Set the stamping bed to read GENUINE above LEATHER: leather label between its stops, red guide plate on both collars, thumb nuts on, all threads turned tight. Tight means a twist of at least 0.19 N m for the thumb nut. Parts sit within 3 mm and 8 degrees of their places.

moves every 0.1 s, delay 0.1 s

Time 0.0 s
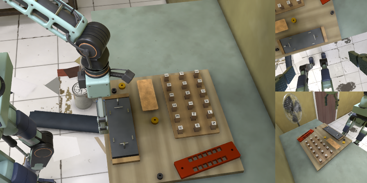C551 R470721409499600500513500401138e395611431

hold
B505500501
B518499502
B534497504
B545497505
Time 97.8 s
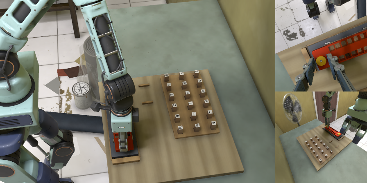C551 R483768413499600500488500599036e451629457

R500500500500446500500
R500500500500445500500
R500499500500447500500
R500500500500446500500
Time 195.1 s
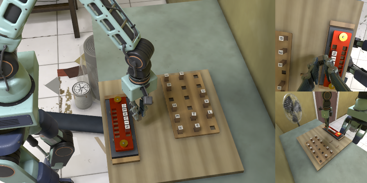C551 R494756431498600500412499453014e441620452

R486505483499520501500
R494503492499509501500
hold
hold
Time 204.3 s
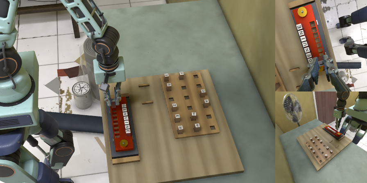C551 R473758447501600500401501486014e426614457

R500513500
R500510500501500500500
R500508500
R500509500
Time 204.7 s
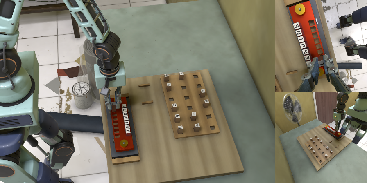C551 R473764448500600501401501486014e432617457

R500510500
R500508500
R500505500
R500503500
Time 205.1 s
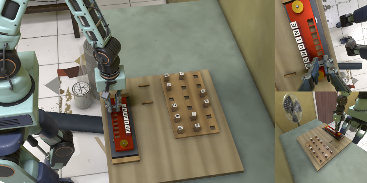C551 R473768447501600501401501486014e436619457

hold
hold
R500500500500500500510
R500500500500500500505
hold
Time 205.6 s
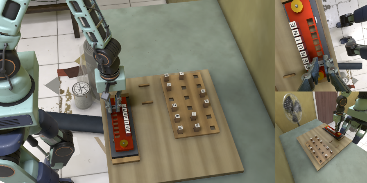C551 R473768448500600501401501486019e436619457

hold
R500498500
R500495500
R500490500
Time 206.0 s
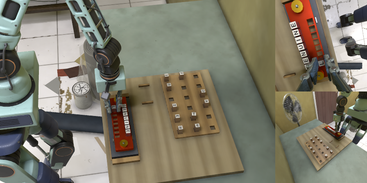C551 R473767447501600501401501486019e435618457

R501483500
R507483499500500500507
R516489498
R528496497
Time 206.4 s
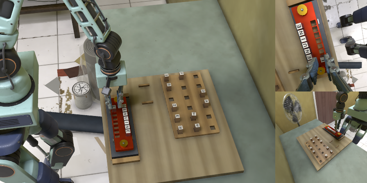C551 R477761447501600501401501486026e431616457

R541499495499500501500
R549500494
R552501494
R553501494
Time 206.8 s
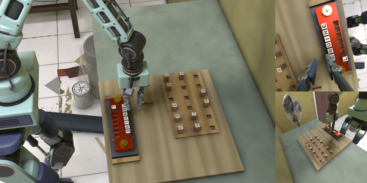C551 R497761445499600500401499486026e443624460

R555501494
R553503494
R550506494500499499500
R544509495
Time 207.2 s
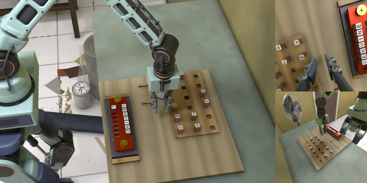C551 R517762443499600500401499486026e453632461

R533511496
R520509497
R509504499
R503501500
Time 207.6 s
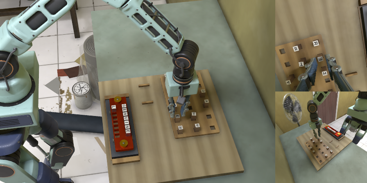C551 R530766441499600500401499485026e464642459

R500501500
hold
hold
hold
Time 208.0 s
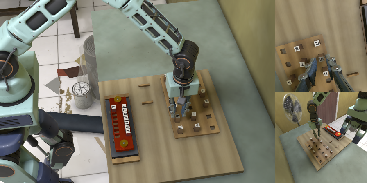C551 R530766441500600500401500485026e464642459

R500505500
R500510500
R500512500
R500511500
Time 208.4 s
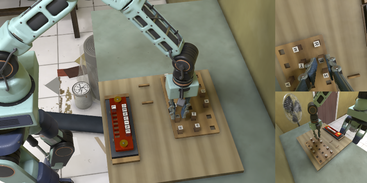C551 R530770441500600500401500485026e465644459

R500509500
R500506500
R500503500
hold
